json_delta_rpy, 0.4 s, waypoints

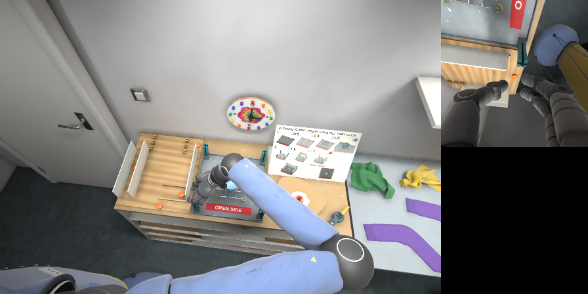R 549 -326 214, -2 51 -86, -100 -8 -2, 25, tips 0 -24 177, 15 23 178, -15 23 178. Base. Camera 130 -499 1312, 52 6 -85, 11 -99 0

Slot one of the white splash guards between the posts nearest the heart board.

{"arm": {"position": {"x": 59.0, "y": 18.3, "z": -0.5}, "rotation": {"roll": -11.4, "pitch": -5.2, "yaw": 27.1}, "grip": 0.09, "thumb": {"thumb_x": 0.0, "thumb_y": 4.2, "thumb_z": 0.0}, "index": {"index_x": 0.0, "index_y": -4.0, "index_z": 0.0}, "middle": {"middle_x": 0.0, "middle_y": -5.0, "middle_z": 0.0}}}
